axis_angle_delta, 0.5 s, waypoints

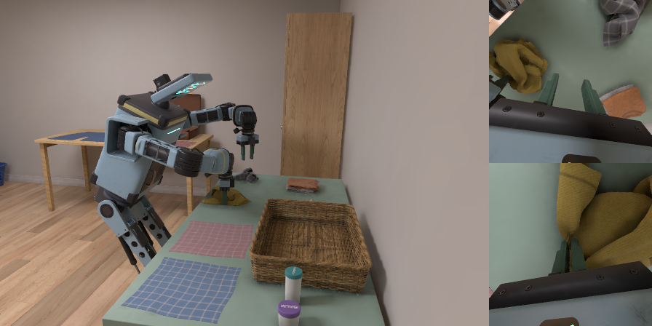R 438 -92 16, 0 -1 -100, -19 98 -1, 6. L 505 151 181, 0 0 -100, 73 68 0, 42. Base. Camera 785 -1638 622, -16 95 -25, 99 17 1

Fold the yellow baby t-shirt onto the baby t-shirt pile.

right position: 0.8 -2.2 2.1; rotation: 0.37 -0.04 0.93 13.4; gripper: 0.0
left position: 0.0 0.0 0.0
base: 0.0 0.0 0.0
